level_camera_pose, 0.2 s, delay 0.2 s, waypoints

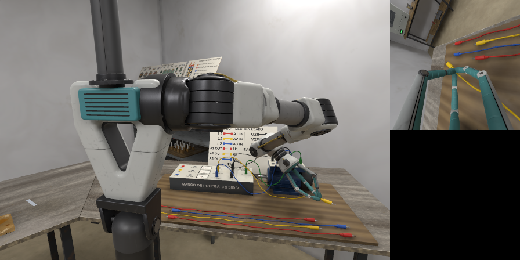R 481 471 850, 53 64 -56, -43 77 47, 0, tips 0 -4 197, 5 1 201, -5 2 200. Base. Camera 1461, -1 21 98, 100 3 0
R620618462553564444457577547000t500500500i500500500m500500500 B500500500

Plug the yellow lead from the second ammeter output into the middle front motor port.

R618598470543577453468562572055t500526488i461478476m538479477 B500499500
